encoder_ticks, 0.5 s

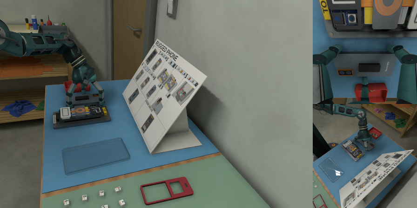R joints -21 29 51 -40 -70 -99, 546 104 16, 0 0 -100, -65 76 0, 124, tips 0 -70 153, 61 35 153, -61 35 152. Torso joints 775. Base. Camera 192 -693 498, 61 62 -49, 75 -66 9
1814,2378,2633,1591,1252,924,124,0,-70,153,61,35,153,-61,35,152,775,0,0,2048

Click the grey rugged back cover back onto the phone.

1814,2378,2633,1591,1252,923,96,0,-56,153,49,28,153,-46,27,152,775,0,0,2048
